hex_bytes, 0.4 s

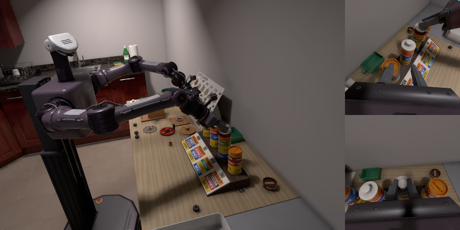R 197 512 861, 75 64 18, 23 0 -97, 22. L 114 510 1060, 52 65 -56, -73 0 -68, 42. Base. Camera 735, -3 45 89, 100 7 0

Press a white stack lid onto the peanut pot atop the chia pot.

7D980F835800800800E248008008008008008009EC800800800
